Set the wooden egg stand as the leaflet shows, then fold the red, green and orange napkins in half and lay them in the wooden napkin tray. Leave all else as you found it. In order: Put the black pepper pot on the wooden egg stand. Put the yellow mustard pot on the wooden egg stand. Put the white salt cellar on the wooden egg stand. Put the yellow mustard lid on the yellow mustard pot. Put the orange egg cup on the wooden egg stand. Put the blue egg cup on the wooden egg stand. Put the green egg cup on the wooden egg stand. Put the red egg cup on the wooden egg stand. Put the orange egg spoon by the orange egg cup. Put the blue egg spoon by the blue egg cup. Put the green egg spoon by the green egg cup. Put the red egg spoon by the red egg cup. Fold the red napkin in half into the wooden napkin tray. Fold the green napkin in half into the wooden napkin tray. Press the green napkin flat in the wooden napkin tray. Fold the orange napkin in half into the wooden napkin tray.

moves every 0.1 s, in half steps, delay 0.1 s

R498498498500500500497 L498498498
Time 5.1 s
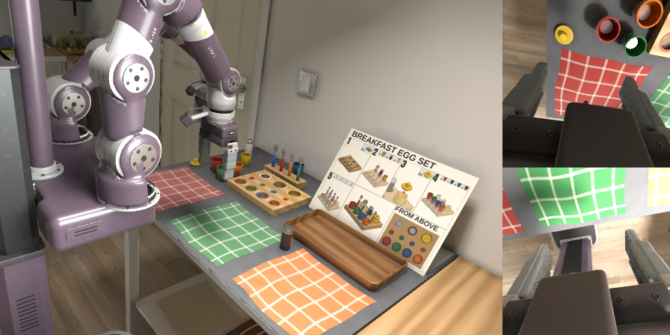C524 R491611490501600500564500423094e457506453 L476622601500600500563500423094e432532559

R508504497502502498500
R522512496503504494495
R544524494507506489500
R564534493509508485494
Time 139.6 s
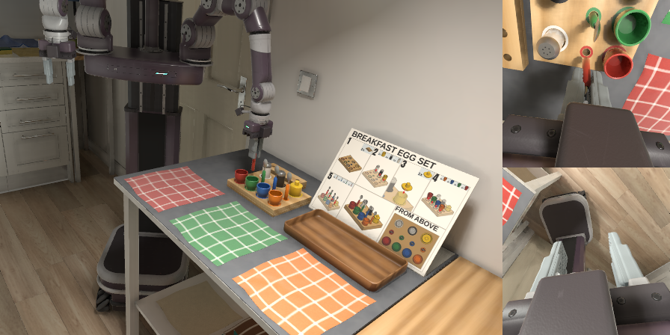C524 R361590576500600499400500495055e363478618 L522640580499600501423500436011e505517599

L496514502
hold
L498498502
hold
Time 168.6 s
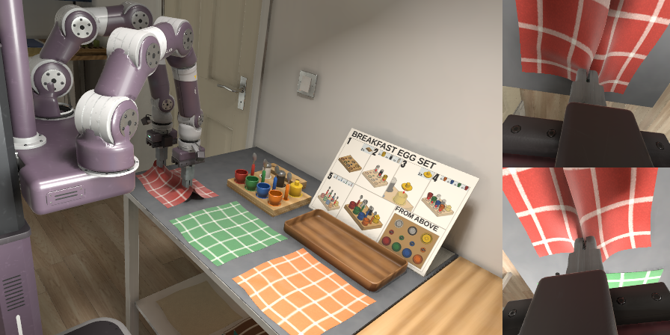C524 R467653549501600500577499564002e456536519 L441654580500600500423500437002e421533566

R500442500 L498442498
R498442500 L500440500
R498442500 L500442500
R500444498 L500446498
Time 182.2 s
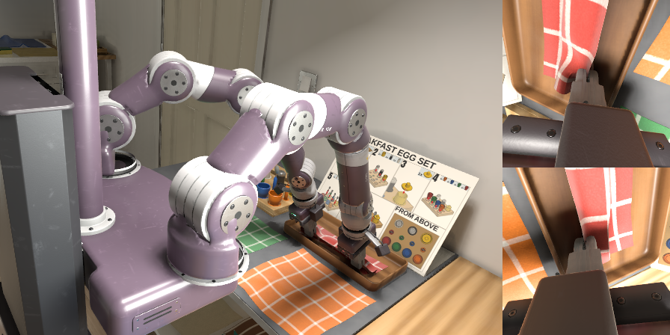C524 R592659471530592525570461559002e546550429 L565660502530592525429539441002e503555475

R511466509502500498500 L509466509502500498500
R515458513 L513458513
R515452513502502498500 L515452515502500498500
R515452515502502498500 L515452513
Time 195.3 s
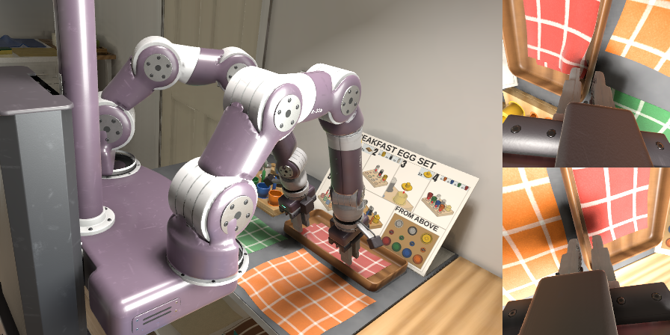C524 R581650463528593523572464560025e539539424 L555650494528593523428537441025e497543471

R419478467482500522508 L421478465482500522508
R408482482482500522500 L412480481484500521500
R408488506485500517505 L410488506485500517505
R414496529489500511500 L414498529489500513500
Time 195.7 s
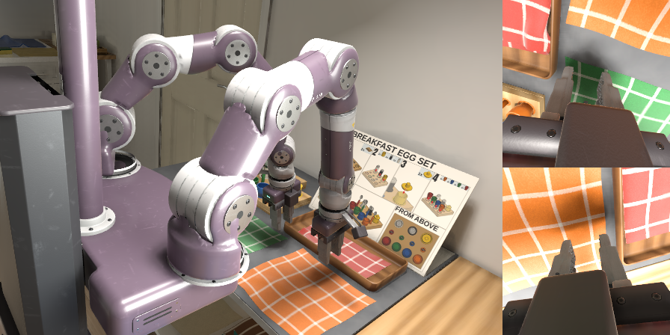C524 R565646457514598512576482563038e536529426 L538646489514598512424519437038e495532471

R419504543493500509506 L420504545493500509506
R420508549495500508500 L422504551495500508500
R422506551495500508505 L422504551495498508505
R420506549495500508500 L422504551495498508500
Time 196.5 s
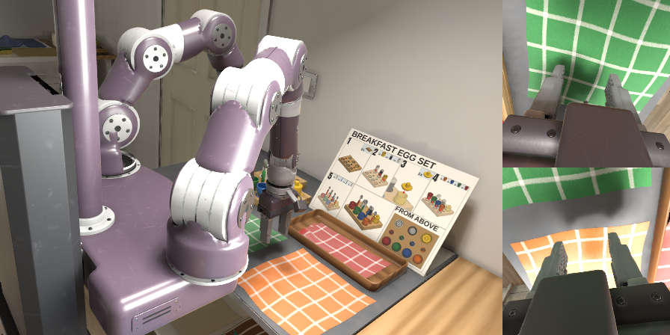C524 R531648477504600502577495564059e518532441 L505649509504600502423505436059e482527490

R432514548 L434512548497500506500
R445522543498500504500 L448520545
R463522535 L463522535
R476520524 L474518526
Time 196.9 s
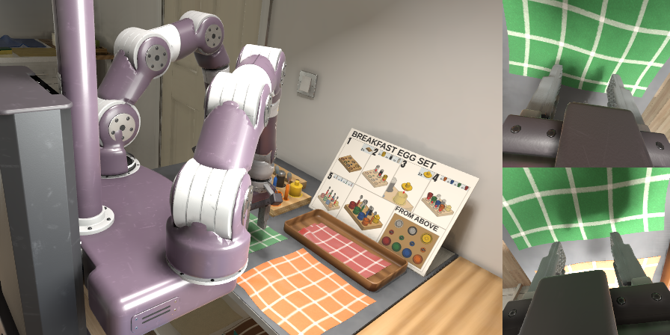C524 R518652487501600499577500564059e510537448 L492652519501600500423500436059e476530500

R485512513 L485512513
L494504504
R498500500
hold
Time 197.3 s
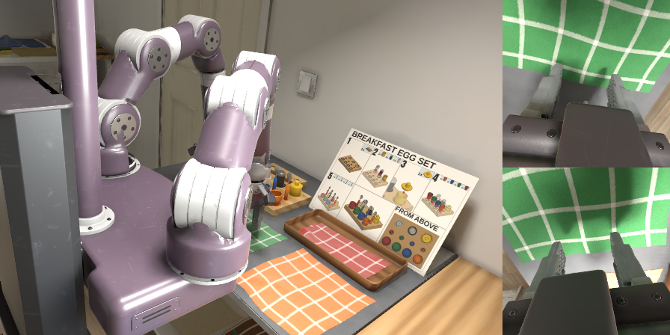C524 R516654490500600499577500564059e508541451 L489654522500600500423500436059e474532504

R500498498
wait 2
R502498496 L502498496
hold
L502498496
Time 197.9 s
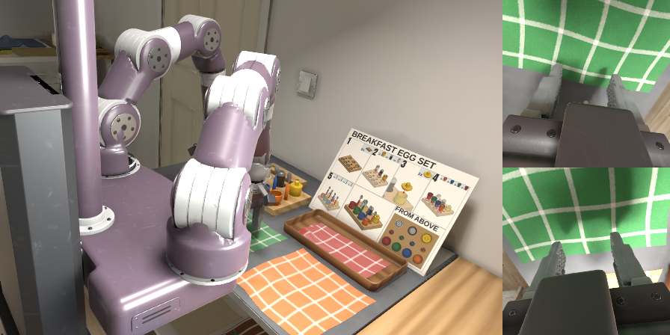C524 R516654490500600500577500564059e509541451 L490654522500600500423500436059e474532503

hold
hold
R504512496 L498510500
R505524494 L496524504
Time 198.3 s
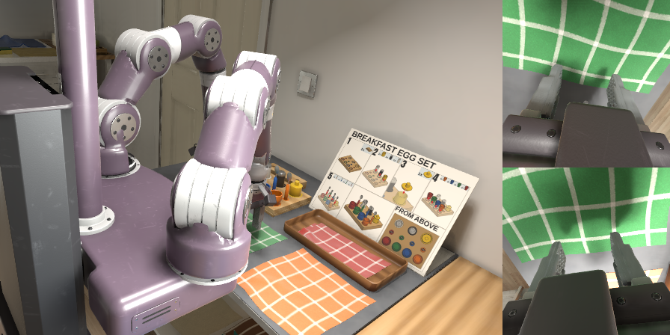C524 R516654490500600500577500564059e509541451 L490654522500600500423500436059e474532503

R505532494 L497532506
R506530496 L497530508500500500500
R505524494 L496524504
R503518494 L498518502
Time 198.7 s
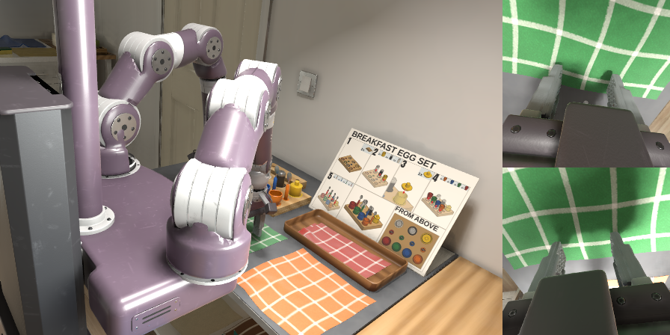C524 R517660490500600499577500564059e510546452 L489661524500600500423500436059e475538507

R502510496
hold
L500498498
hold
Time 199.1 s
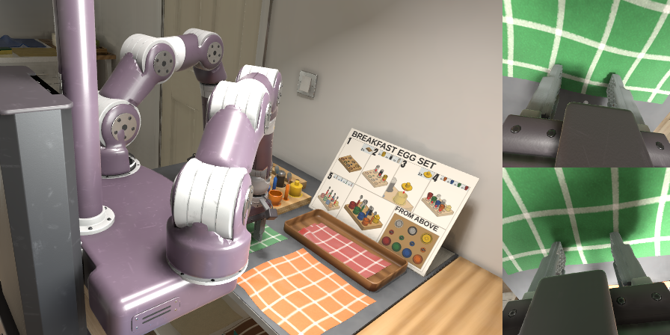C524 R518663489500600500577500564059e511548453 L489663524500600500423500436059e476540508

hold
R500500498 L500500498
R500502496 L500502498
R500504496 L500502498
R500504498 L500502498
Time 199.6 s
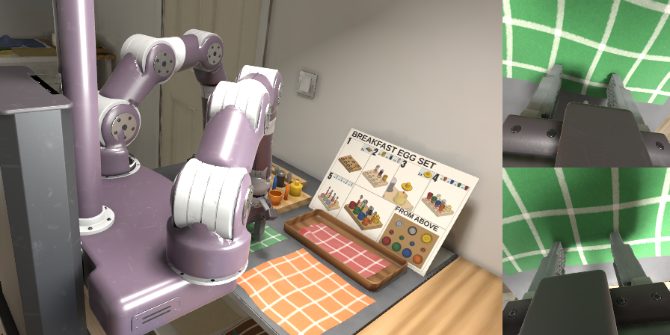C524 R518664489500600500577500564059e511548453 L489664524500600500423500436059e476541508

R500504498 L500502498
R500504498 L500502498
R500504498 L500502498
R500504498 L500504496
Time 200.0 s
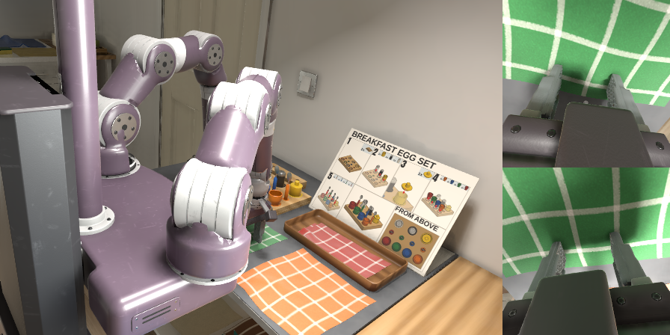C524 R518665489500600500577500564059e511549453 L489665525500600500423500436059e476541508

L500504498
R500504498500500502493 L500504498500500500493
hold
hold
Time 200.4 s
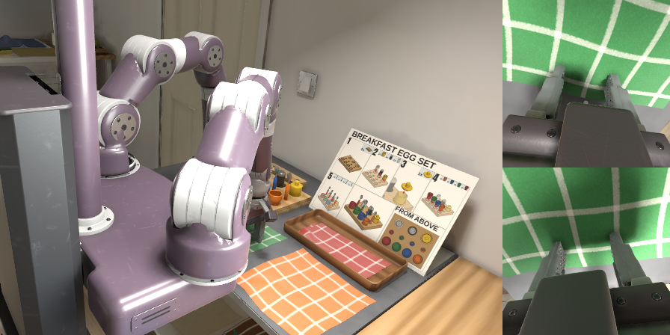C524 R518665489500600500577500564052e511549453 L489665524500600500423500436053e476542508

R498504496
R498504496500500500493 L500502498500500500492
hold
R498504496498500502490 L498502498500500500490
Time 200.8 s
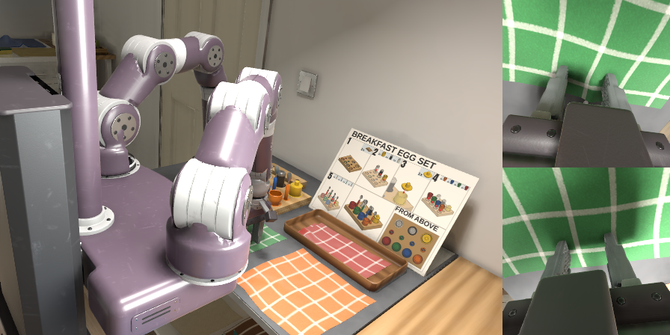C524 R518665489501600501577499564045e511549453 L489665525500600500423500436046e476542508

L498504498500500500490
R498504496500500500493 L498502496500500500493
hold
R497504494500500500492 L500502498500500500492
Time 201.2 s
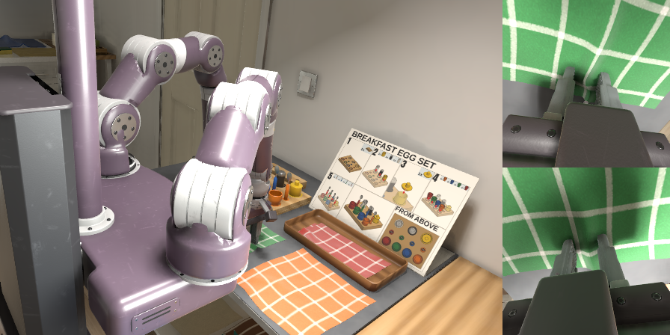C524 R518665489501600501577499564030e511549453 L489666524500600501423501436030e476542508

L500504498
R500504496498500502492 L500504498500500500491
L500502498
R500506496500500500493 L500502498500500500493
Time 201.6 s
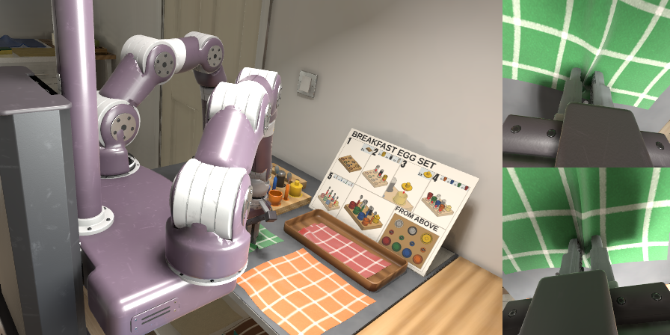C524 R518665489500600500577500564015e511549453 L489665524500600501423500436015e477542508

hold
R497504494500500500495
L500504498
hold
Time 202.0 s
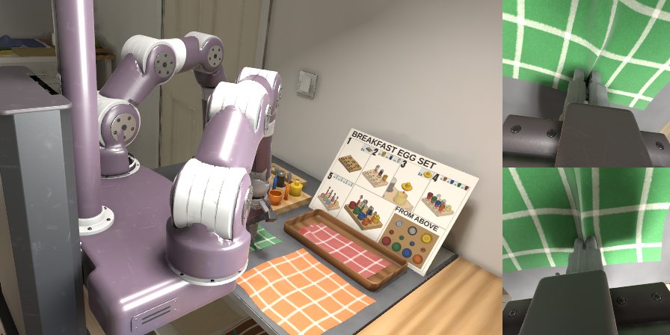C524 R518665489501600501577499564002e511549453 L489666524500600501423500436008e477542508

L500502498
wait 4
R500506496 L500504498
hold
L500502498
R499504494
L500504498
hold
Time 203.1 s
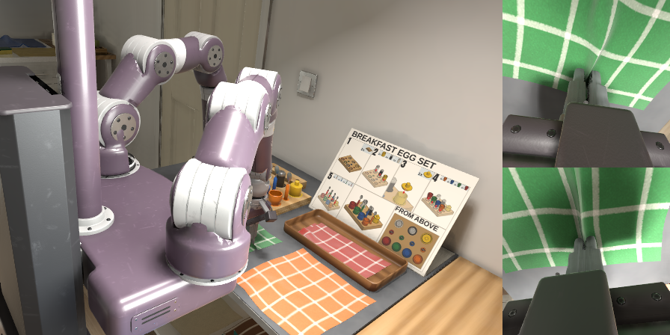C524 R518665489500600500577499564002e511549453 L489665524500600500423500436008e477542508

hold
L500502498
R500506496
hold
hold
R499504494 L500504498
hold
hold
L500502498
hold
R500506496
hold
L500504498
R499504494
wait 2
L500502498
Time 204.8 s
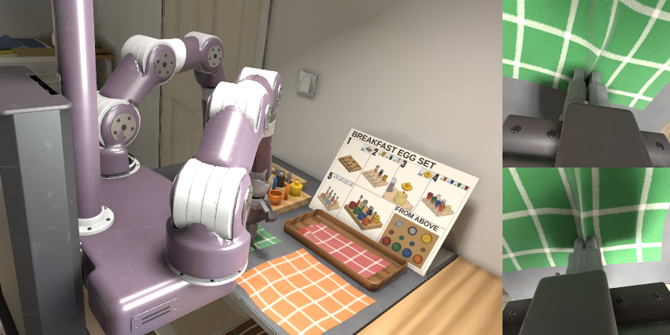C524 R518665489500600501577499564002e511549453 L489665524500600500423500436008e477542508

R500506496
hold
hold
R499504494 L500504498
hold
hold
hold
L500502498
R500506496
hold
hold
R499504494 L500504498
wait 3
L500502498
R500506496
hold
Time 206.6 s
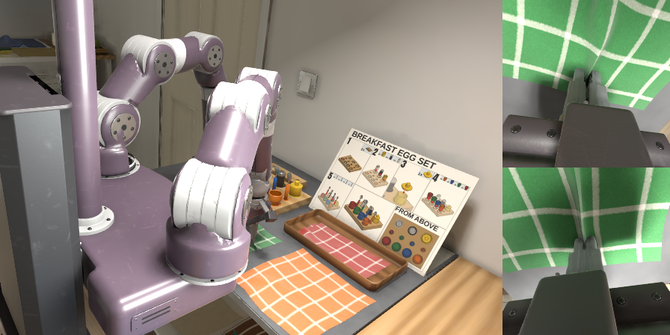C524 R518665489500600500577499564002e511549453 L489665524500600500423500436008e477542508

hold
R499504494 L500504498
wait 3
R500500496 L498500498498502502500
R497498494498498500522 L500496498496502502509
R491496489 L504496502
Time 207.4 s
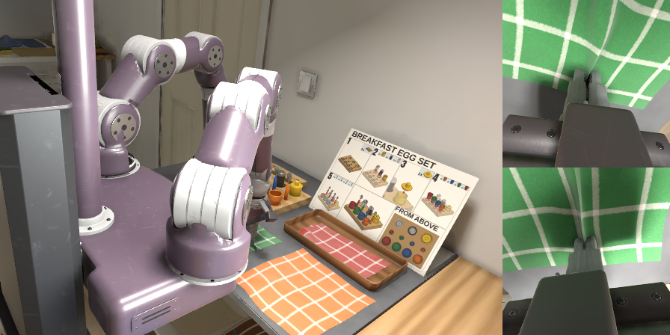C524 R518665489500600500577500564004e511549453 L489665524499600500423499436008e477542508

R487496487 L506496505
R489498489 L506498501
L502498498
L500498498
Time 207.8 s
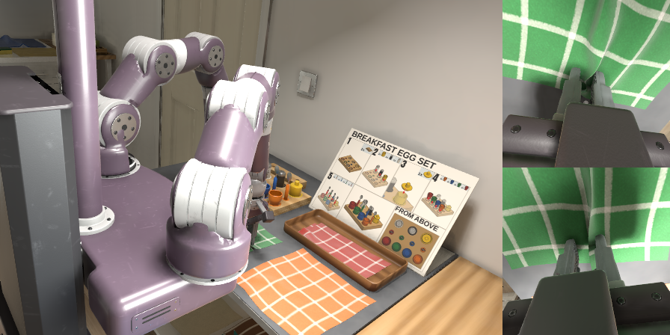C524 R516664487501600500576500564024e509548453 L490665525499600499423498436017e477542509

hold
hold
R500498498
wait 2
R500500498 L500500498
R500502498 L500502498
R500504498 L500502498
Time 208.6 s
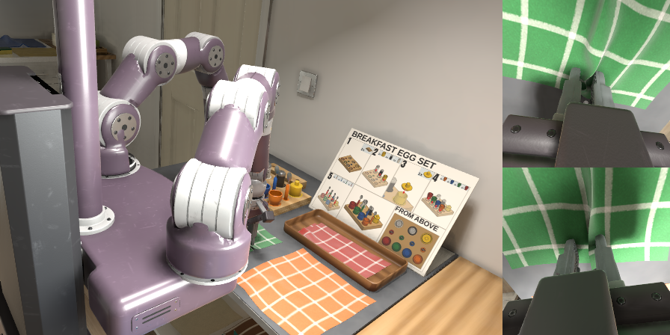C524 R516664488500600500576500564024e509548453 L490665525499600499423498436017e477542509

R500504498 L500504498
hold
hold
R502506498500500500490 L500504496500500500494
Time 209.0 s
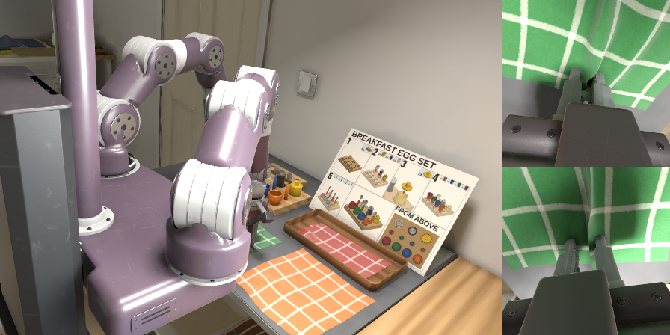C524 R516665488501600500576500564024e509548453 L490665525499600499423499436017e477543509

R504504500500500500490 L497504494
R506504499500500500493 L495504492498500500496
R506504501 L493504493
R506504501500500500495 L493504493
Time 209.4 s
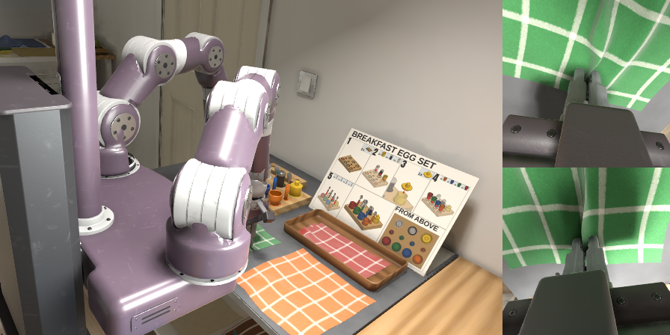C524 R517665488501600500576499564007e510549453 L490665525500600499423499436007e477543509

R508504503 L491502491
R508504503
R506502501 L496504494498500502495
hold
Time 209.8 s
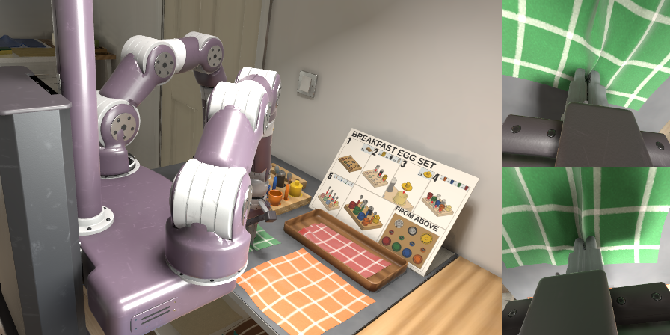C524 R517665489500600500576500564002e510549453 L489665525500600499423499436006e476542509

hold
hold
R502500500502502498510 L498502496500500502506
R502498500504502498506 L498500496
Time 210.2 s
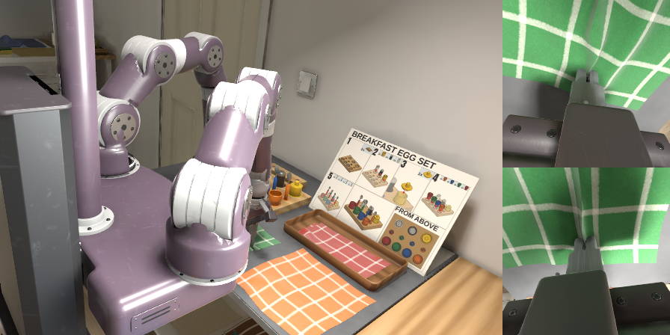C524 R518665489500600500576500564002e511549453 L489665525499600499423499436002e477542509

R500490500 L500492498
R500482498 L500484498
R498484498 L500484496
R498492496500500498519 L500492496500500500511
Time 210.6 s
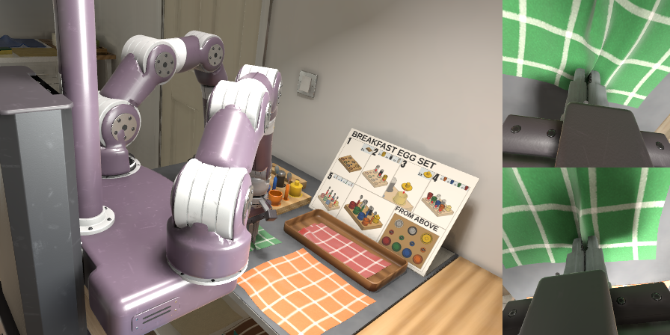C524 R518663489501600501577498564006e510547453 L489664525498600499423498436006e476541508

R491496491 L504496502
R487500487 L509500507
R491504489 L506504503
R496508494 L502506500
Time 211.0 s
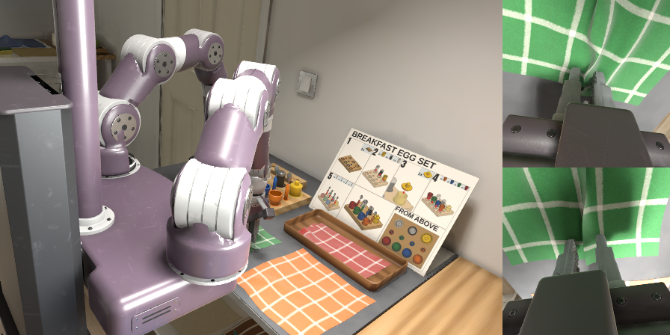C524 R516662488502600501577497564025e509546452 L490663525498600499423498436017e476541508

L500504498
hold
hold
L500498496
hold
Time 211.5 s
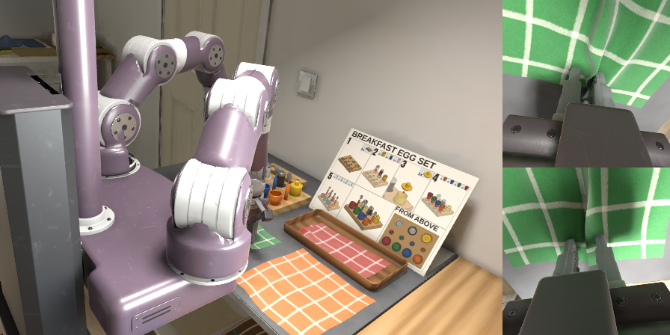C524 R516663488502600501577498564025e509547453 L490664525498600499423498436017e477542508

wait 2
R500500496 L500500498
R500502496 L500502498
R500504498 L500502498
R500504498 L500502498
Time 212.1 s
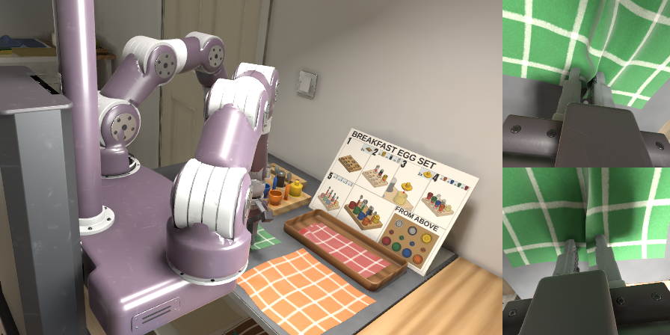C524 R516664487502600501577498564025e509547453 L490665525498600499423498436017e477542508

R500504498 L500504498
R500504498 L500504496
R500504498 L500504496
hold
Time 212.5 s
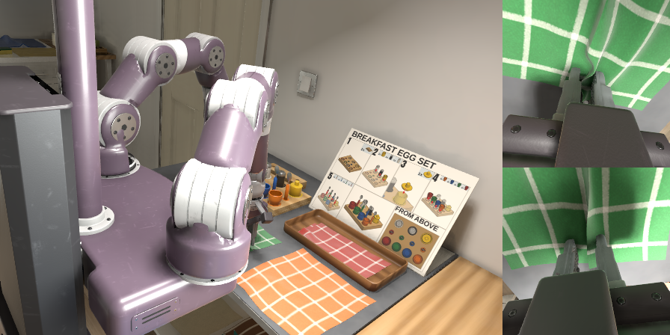C524 R516665487502600501577498564025e509548453 L490665525499600499423498436017e477543509

R502504498500500500493 L498504496498500500496
R504504500
R506504503502500500493 L496504494500500502495
R506504503 L495504492
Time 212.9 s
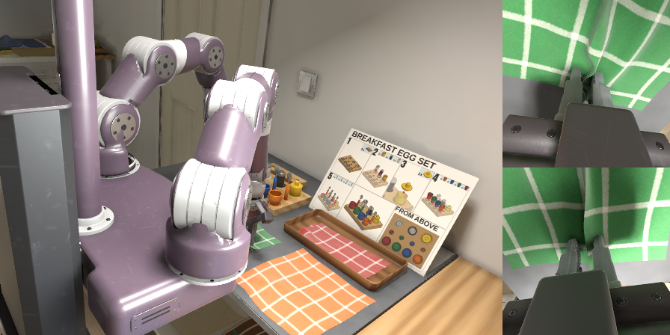C524 R516665488502600501577498564013e509548453 L490665525499600499423498436012e477543509

R506504501502500500495 L495504492498500500496
R506504503 L493504493
R506504501 L494504495
R508504503 L493504493
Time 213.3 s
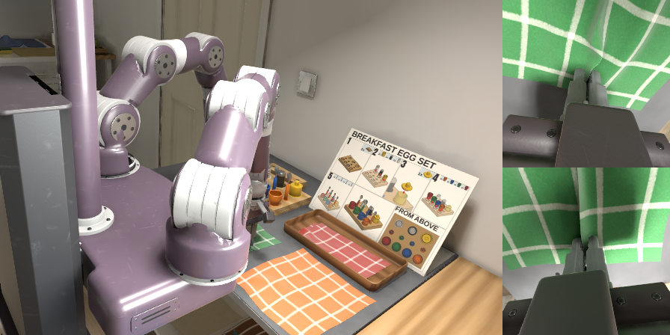C524 R517665488501600501577498564008e510548453 L490665525499600499423499436007e477543509

R506502503
hold
R502502500500500500495
hold
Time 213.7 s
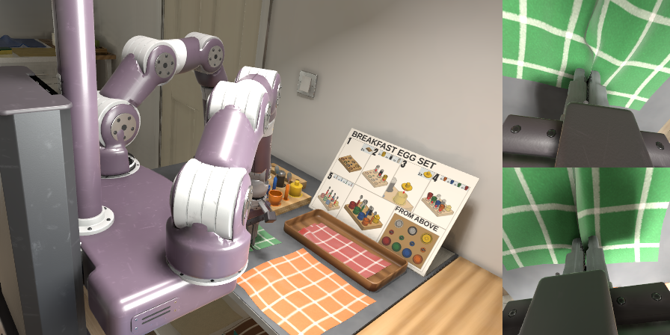C524 R518665489501600501577498564007e510549453 L489665525499600499423499436007e477542509

hold
R500502498502500498500
hold
hold
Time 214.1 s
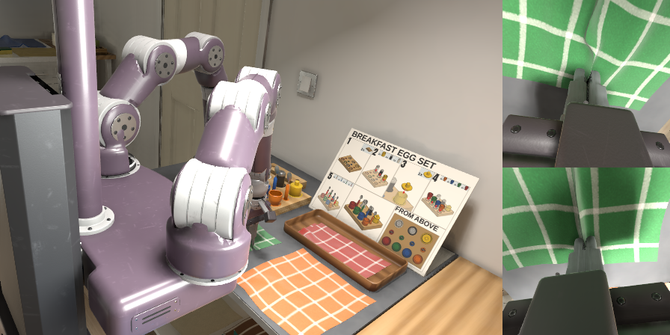C524 R518665489502600501577498563002e510549453 L489665525499600499423499436007e477542509

hold
R500504498500500502500
R500504498498498504500
R500504498498498504510
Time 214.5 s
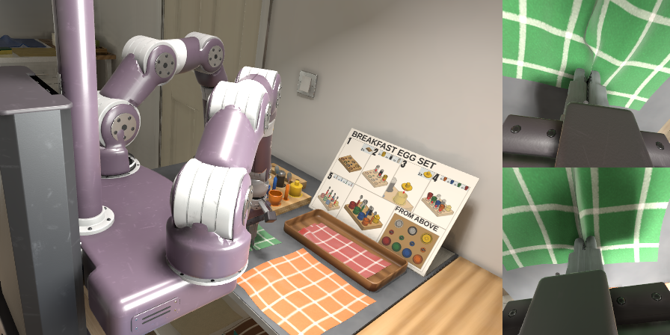C524 R518665489501600501577499563002e510549453 L489665525499600499423499436007e477542509

R502502500498500502507
R506502501500500500508
R506504503
R506504503500498500509
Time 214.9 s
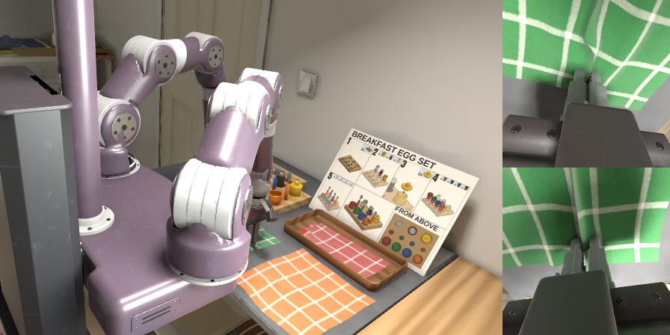C524 R518665489500600500577500564013e511549453 L489665525499600499423499436007e477542509

R506502505
R506502505502500500508
R508504505
R508502503500500500507
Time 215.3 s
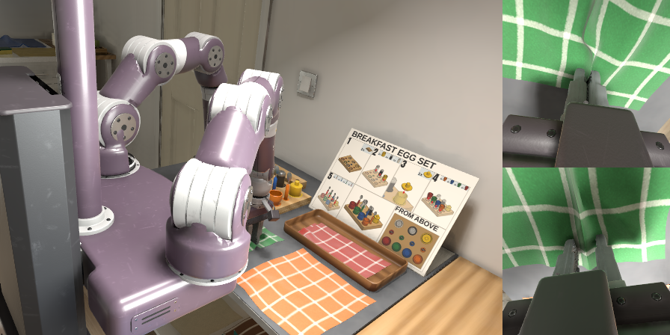C524 R519665490500600500577500564025e512550454 L489665525499600499423498436007e477542509

R508502503
R506502503500500500506
R506502503
R506504503502500500505
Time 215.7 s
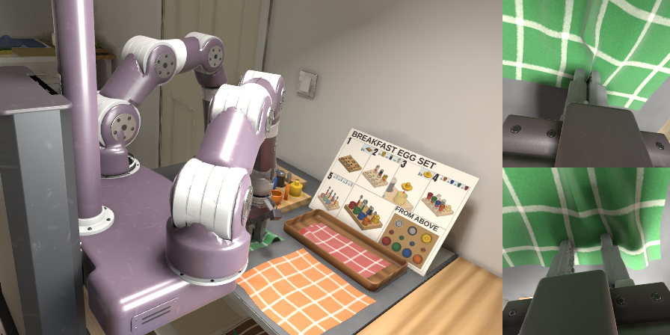C524 R521665491500600500577501564037e512551454 L489665525499600499423498436007e477542509

R504504504
R504502502
hold
hold
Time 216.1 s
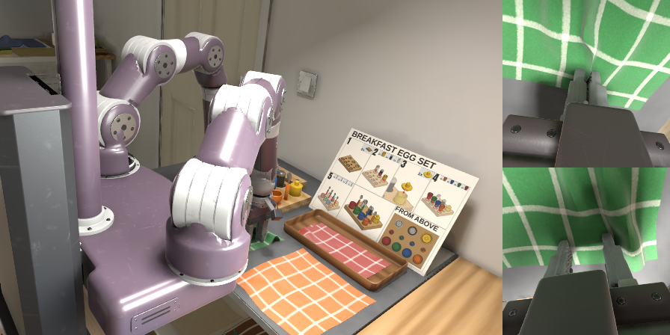C524 R522665492500600500577500564041e513551454 L489665525499600499423499436007e477542509

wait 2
R500496500498500500500
R500488500
R498486498
R493486493500500502496
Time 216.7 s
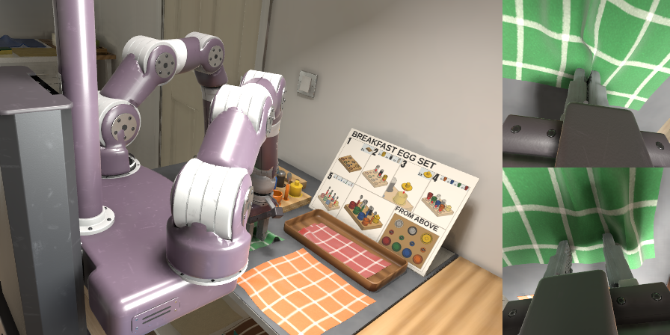C524 R522663492500600499577501564042e513550454 L489665525499600499423498436007e477542509

R485492487
R483496483500500500500
R487504487
R495508492
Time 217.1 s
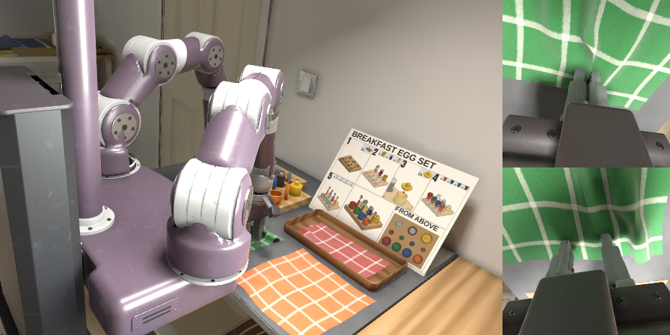C524 R519662490499600499577501564038e512548453 L489665525499600499423498436007e477542509

hold
hold
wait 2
R500502500
R500504500
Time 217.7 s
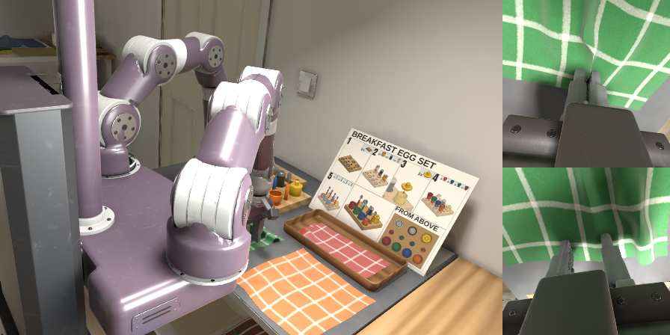C524 R519663489499600499577501564038e511549453 L489665525499600499423498436007e477542509

R500504498
R498504496
R498504498
R500504498
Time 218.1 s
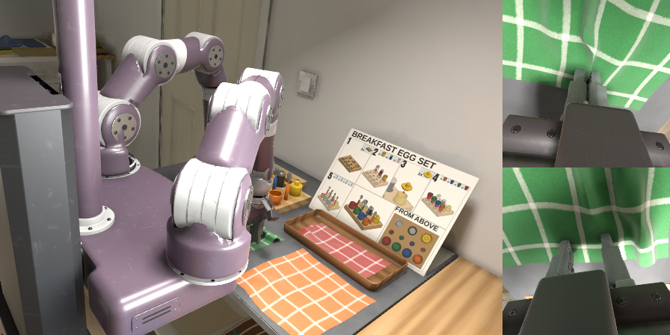C524 R519664490499600499577501564038e511549453 L489665525499600499423498436007e477542509

R500506498
R500504498500500500496
R498504496
R496504494500500502493
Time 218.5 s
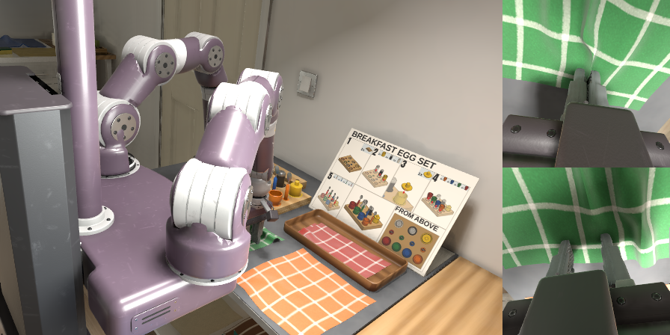C524 R519665490500600500577500564035e511550453 L489665525499600499423499436007e477542509

R493504493
R491504491498500500494
R491504489
R491504489498500502494
